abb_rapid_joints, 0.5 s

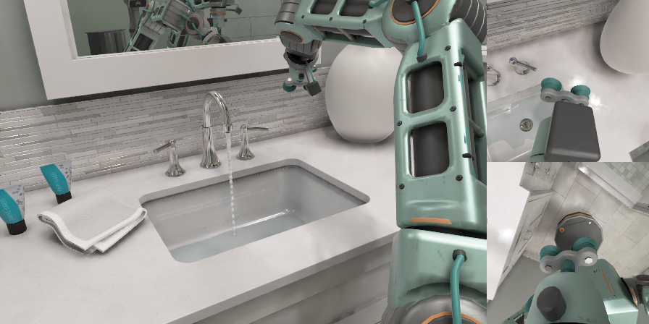R joints 155 -9 25 63 -73 -93 99, 458 10 1122, 0 0 -100, 0 -100 0, 40. L joints 141 -2 -56 72 -50 -17 24, 689 483 1077, 72 15 -68, 21 -98 0, 40. Torso joints 466. Camera -232 329 1261, 88 29 -38, 30 -95 -4
T_ROB_R: MoveAbsJ [155.5,-8.8,25.2,63.4,-72.7,-93.0,99.2], vmax, fine, tool0;
T_ROB_R: g_MoveTo 40.0;
T_ROB_L: MoveAbsJ [140.9,-2.3,-56.4,71.8,-50.3,-16.6,23.7], vmax, fine, tool0;
T_ROB_L: g_MoveTo 40.0;
Set_torso [466.3];

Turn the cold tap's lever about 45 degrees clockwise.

T_ROB_R: MoveAbsJ [155.6,-8.8,25.1,63.4,-72.8,-92.9,99.2], vmax, fine, tool0;
T_ROB_L: MoveAbsJ [142.2,-4.1,-57.0,72.2,-51.5,-17.8,25.3], vmax, fine, tool0;
